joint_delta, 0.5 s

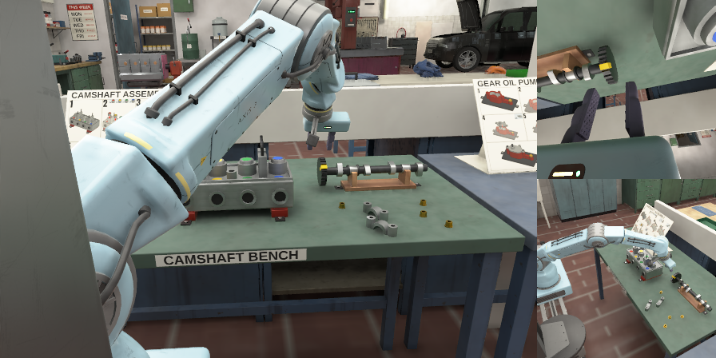R joints 41 59 29 56 -29 55 -36, 728 -320 142, 42 4 -91, 0 100 4, 36. Torso joints 503. Base. Camera -208 -170 395, 94 -4 -34, -5 -100 -2

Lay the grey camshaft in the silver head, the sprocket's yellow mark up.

R540522560540358358179500 T499 B500500500
